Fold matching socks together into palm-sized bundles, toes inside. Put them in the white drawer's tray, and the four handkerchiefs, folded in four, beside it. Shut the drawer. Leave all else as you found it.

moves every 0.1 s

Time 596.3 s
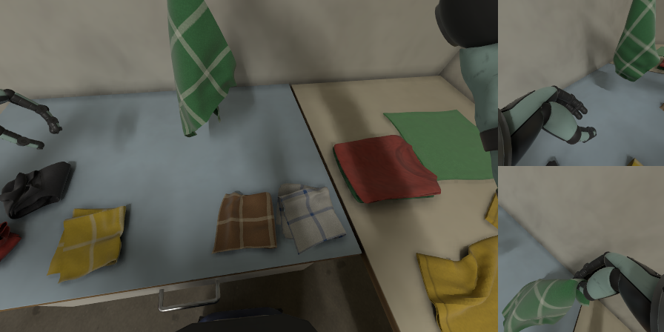C555 R480516334500600500491500600000t511545599i520545605m508550607e546508294 L414565312554584490482500402025t513480605i518442606m503442605e369523222 E495538

hold
hold
hold
hold
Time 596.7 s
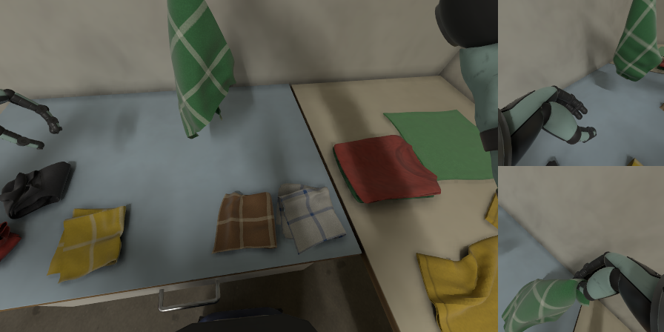C555 R480516334500600500491500600000t511545599i520545605m508550607e546508294 L414565312554584490482500402025t513480605i518442606m503442605e369523222 E495538

hold
hold
hold
hold
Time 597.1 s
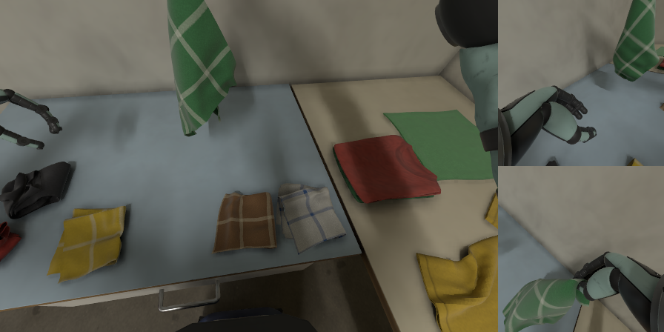C555 R480516334500600500491500600000t511545599i520545605m508550607e546508294 L414565312554584490482500402025t513480605i518442606m503442605e369523222 E495538

hold
hold
R501498498500497500500 L501498499500501499500
R501498497500494500500 L502498499
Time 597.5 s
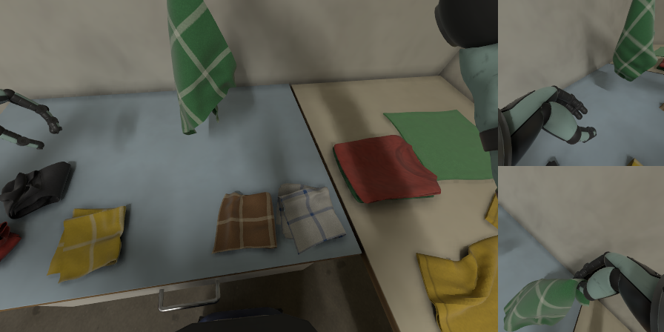C555 R480516333500600500489500599000t511545599i520545605m508550607e547508294 L414565312554583490481500402025t513480605i518442606m503442605e369523222 E495538

R502498497500492500500 L503497500500501499500
R502498497500491500500 L504496501500502499500
R501497495500490500500 L504496501499502499500
R500497494500489500500 L505496501499502498500
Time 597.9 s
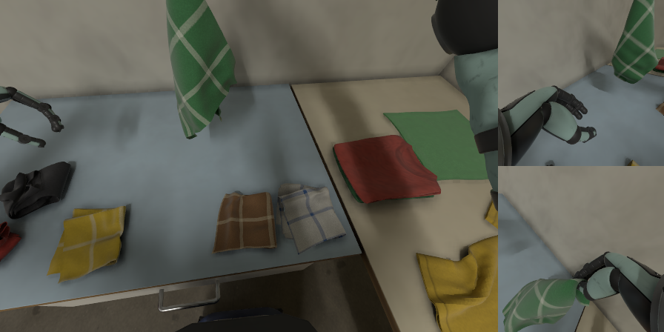C555 R480516332500600500476500597000t511545599i520545605m508550607e548510295 L416565312555582488479500402025t513480605i518442606m503442605e369523223 E495538

R500497494500488500500 L505496501500503498500
R500497493500488500500 L506495501500503498500
R500497493499487501500 L506495501500503498500
R500496492499486501500 L506495502500503498500
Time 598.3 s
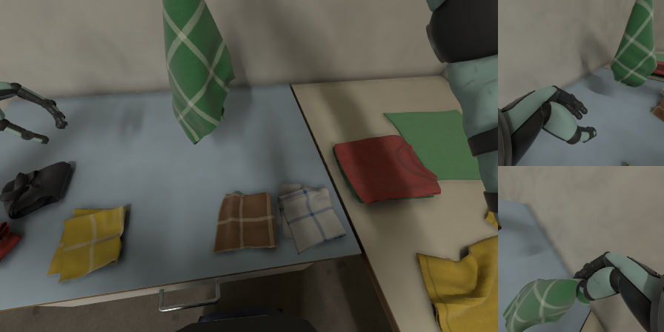C555 R479515330500600500458500591000t511545599i520544605m508550607e550513297 L418563313557581485475500403025t513480605i518442606m503442605e369523226 E495538

R500496492500486500500e498511504 L507495503499502498500
R500497492500486500500 L508494502499502498500
R499497492500486500500 L508494502500503498500
R499496491500486500500 L507494502500503498500
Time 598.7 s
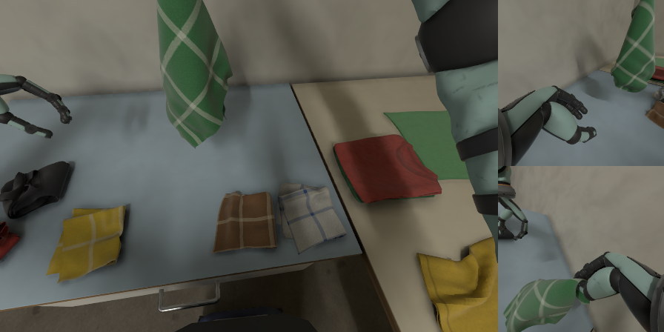C555 R479514327500600500439500579000t511545599i519544605m508550607e550516298 L420561314559579482471500404025t513480605i518442606m503442605e369523229 E495538

R500496490500486500500 L507494502499503498500
R500496491500485500500 L508494502499503498500
R500497492500485500500 L509494503500503498500e500506512
R499497492500486500500 L508494503500503498500e499511512
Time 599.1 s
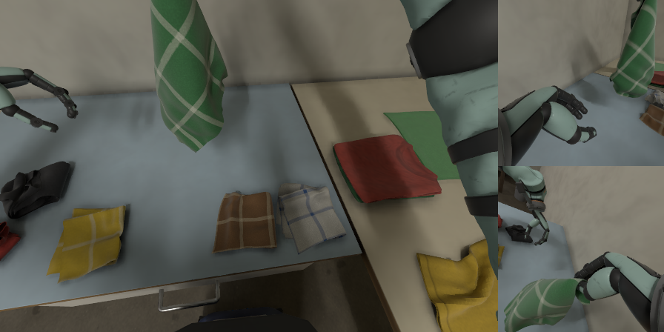C555 R478513323500600500423500564000t511545599i519544605m508550607e549518299 L424559316561577478466500406025t513480605i518442606m503442605e370524233 E495538

R499497492500487500500 L507495502499503498500e499512511
R500497492500487500500 L507495501500503498500e500510512
R500497492499487500500 L507495502500503498500e500509511
R500497492499487500500 L507494502499503498500e500509510
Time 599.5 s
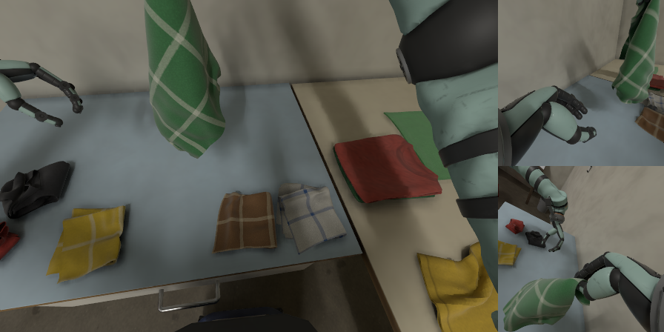C555 R477512320500600500412500547000t511545600i519544605m508550607e548520299 L426558317562575474462500408025t513480605i518442606m503442605e369528236 E495538

R500498492500486500500 L507495502499503498500e501509512
R499499492500486500500 L508495502499503498500t500499500i500501500e501510512
R499498492500486500500 L509494502499503498500e502509514
R499497491500486500500 L509494502499503498500e502509514
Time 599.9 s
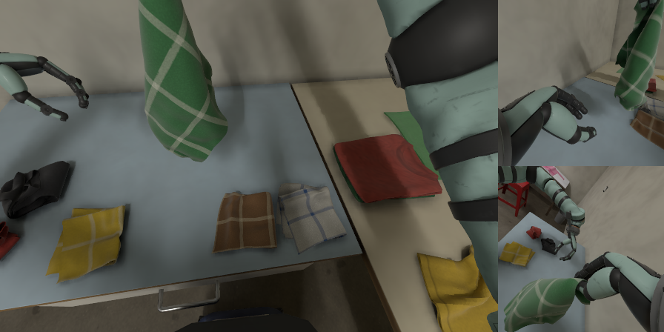C555 R476512317500600500404500527000t511545600i519544605m508550607e546521299 L429556318563572470457500410024t513479605i518443606m503442605e370531240 E495538

R499497490500486500500 L510494502500504499500e503508514
R499498490500486500500 L510493502500504499500e504508515
R499499491500485500500 L510493503499503498500e504510515
R499498491500485501500 L510494503499503498500m500501500e504511515
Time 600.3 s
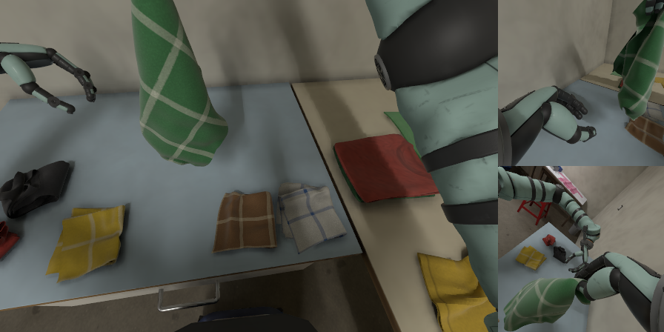C555 R475511313501600500400501505000t511545600i519544605m508550607e543522299 L433553319562570466452499412024t513479605i518443605m503442605e371534245 E495538

R499497491500486501500 L510494503499504498500e505510516
R500498491500486500500 L510494502499504498500e505508514
R500498491499486500500 L509494502499503498500e505507513
R499498491500486500500 L509494502500503499500e505509513
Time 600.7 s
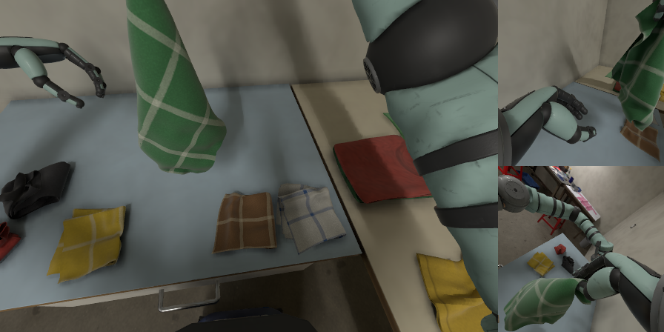C555 R474511310500600500401500483000t511545600i519544605m508550607e540522298 L437552321562568461447500415023t513479605i518443605m503443605e373538251 E495538

R499498492500487500500 L509495502500503499500e506510515
R499498493500488500500 L508495502499503498500e506509514
R500498493500488500500 L507495501499503498500e506508513
R500499493500489500500 L507495501499503499500e506508512
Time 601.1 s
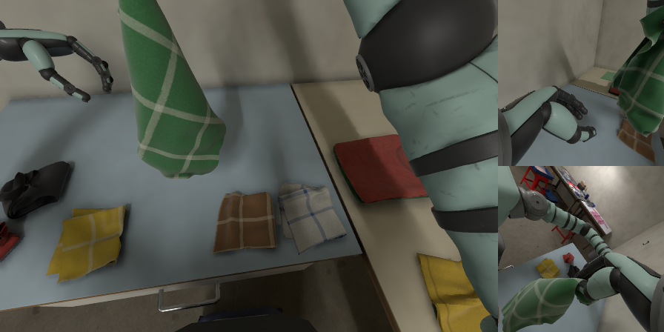C555 R473511307500600500407500464000t511545600i519544605m508550607e537521297 L440550322562566457443500418023t513479605i518443605m503443605e375541255 E495538

R500498494500490500500 L506496501500503499500e506508511
R501498495500490500500 L505496500500502499500t500499500e505508509
R501498496500491500500 L504497500499502499500e505507508
R501499498500493500500 L503498500500502499500e505507509
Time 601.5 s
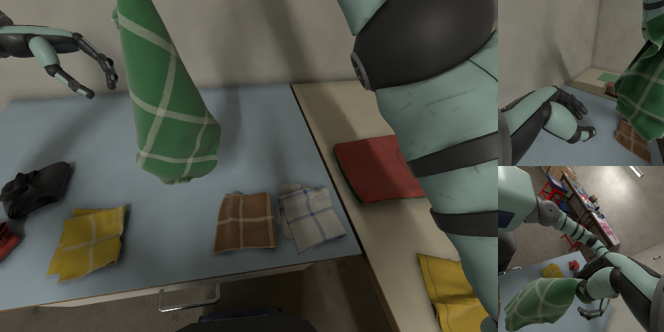C555 R473511306500600500413500451000t511545600i519543605m508550607e535519296 L442549323561564454440500420023t513478605i518443605m503443605e377544259 E495538

R501499498500496500500
hold
L501498498
hold
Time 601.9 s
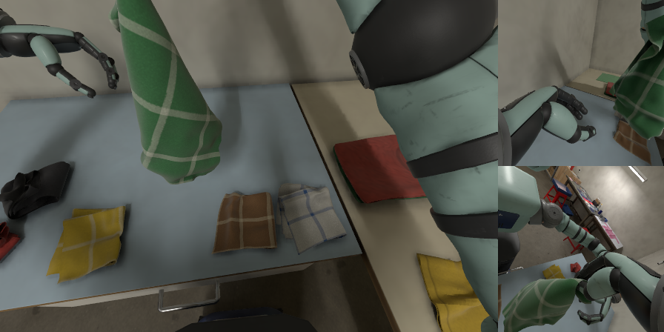C555 R472511306500600499415500448000t511545600i519543605m508550607e535519296 L442549323561564454440501420022t513478605i518443605m503443605e377544259 E495538

hold
hold
hold
hold
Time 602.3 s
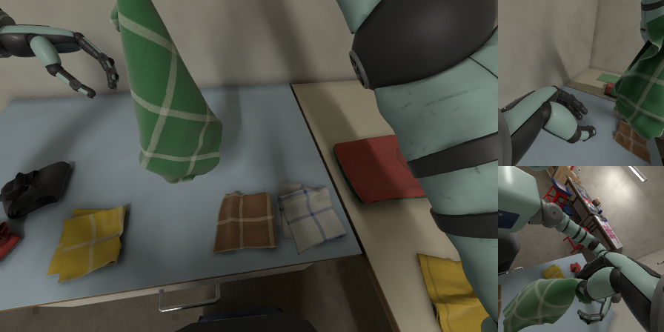C555 R472511306500600499415500448000t511545600i519543605m508550607e535519296 L442549323561564454440501420022t513478605i518443605m503443605e377544259 E495538

hold
hold
hold
hold
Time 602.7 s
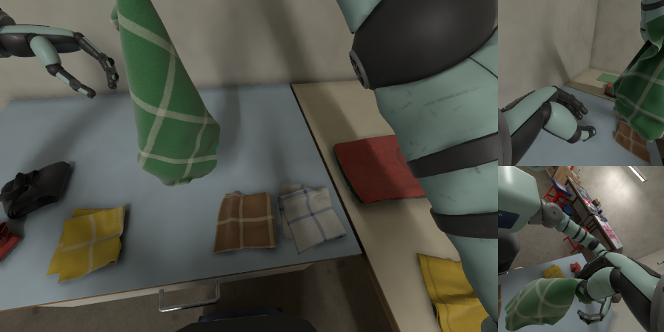C555 R472511306500600500415500448000t511545600i519543605m508550607e535519296 L442549323561564454440501420022t513478605i518443605m503443605e377544259 E495538

hold
hold
hold
hold
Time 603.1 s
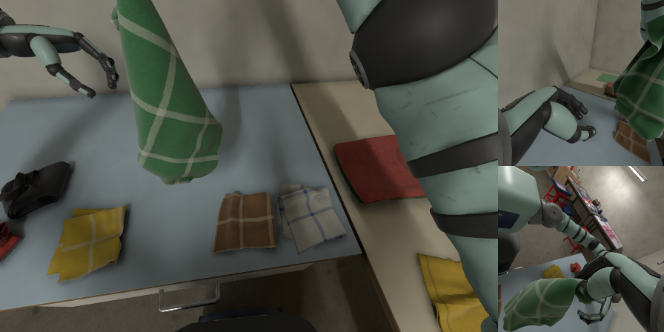C555 R472511306500600499415500448000t511545600i519543605m508550607e535519296 L442549323561564454440501420022t513478605i518443605m503443605e377544259 E495538

hold
hold
hold
hold
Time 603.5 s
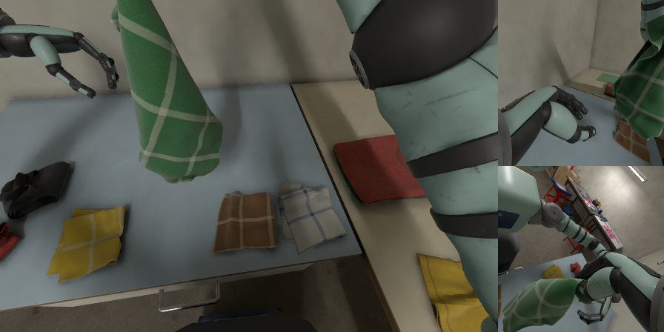C555 R472511306500600499415500448000t511545600i519543605m508550607e535519296 L442549323561564454440501420022t513478605i518443605m503443605e377544259 E495538

hold
hold
hold
hold
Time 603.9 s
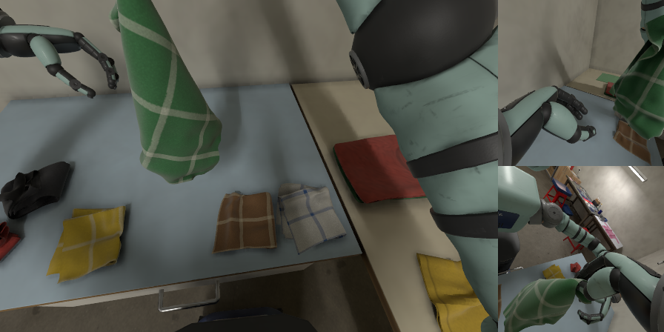C555 R472511306500600499415500448000t511545600i519543605m508550607e535519296 L442549323561564454440501420022t513478605i518443605m503443605e377544259 E495538

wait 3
L503497499
L505496499499499500500e503505505
L508495499e503507504
L510494499500498500500e504507506
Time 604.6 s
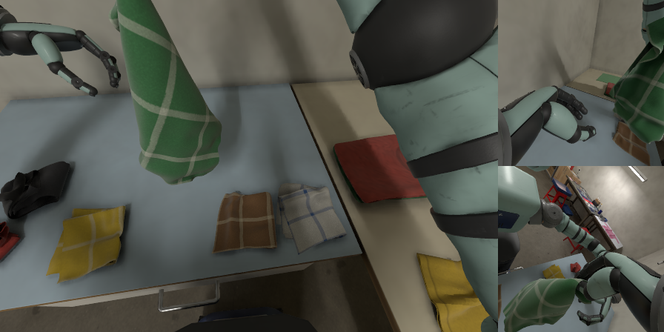C555 R472511306500600499415500448000t511545600i519543605m508550607e535519296 L444548323562564454440500420022t513478605i518443605m503443605e377545260 E495538

L513492499500498499500e505509507
L514492499500498499500e505508507
L515491499500498499500e505504507
L517490499500497499500
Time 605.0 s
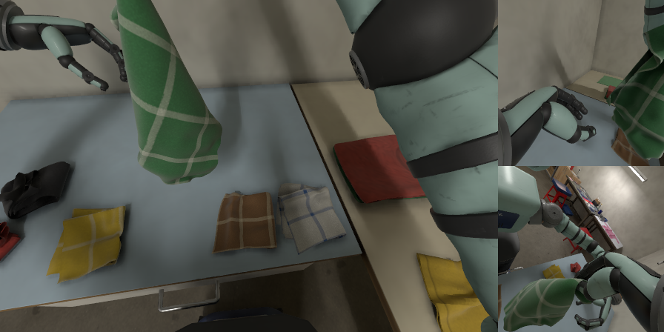C555 R472511306500600499415500448000t511545600i519543605m508550607e535519296 L449545323564563456443500418022t513478605i518443605m503443605e379548262 E495538

L517490499500497500500
L517490498500498500500
L516491499500498499500
L515491499500497499500
